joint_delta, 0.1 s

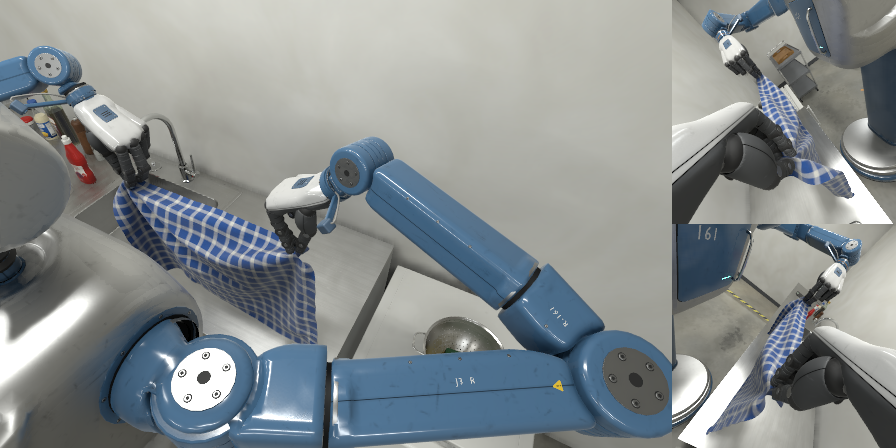R joints 90 65 -74 138 112 -64 -18, 434 -139 536, 1 2 -100, 0 100 2, 0, tips 21 53 178, 34 70 178, 10 71 179, -14 61 79, -31 59 72. L joints 45 89 -31 130 127 -76 -49, 431 342 530, -1 -1 -100, 0 100 -1, 0, tips 23 -60 175, 35 -77 178, 8 -76 177, -15 -61 80, -31 -60 72. Torso joints 637. Camera -10 -437 1149, 63 29 -72, 45 -89 3

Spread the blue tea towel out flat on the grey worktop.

R498499499500497501500500t504541483i495483493m497483490r499500500l501500500 L499501499500500501499500t502473488i496515494m499513494r500500500l501500500
